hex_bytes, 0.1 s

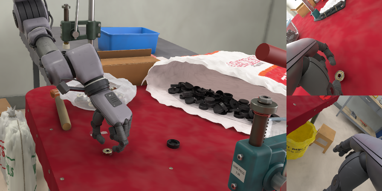R -290 372 473, 0 100 0, 43 0 -90, 96, tips 15 -12 123, 26 105 124, 5 106 125, -16 106 122, -40 102 103. L -52 408 709, 0 100 0, -82 0 57, 20, tips 15 -22 109, 23 -70 110, 5 -44 74, -11 -40 66, -27 -37 60. Camera 1175, 3 35 94, 100 -8 0

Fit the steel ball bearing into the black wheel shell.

801800800800800800000800800800800800800800800800800800800800800800800802827800800800CB9800800800800800800800800800800800800800800800
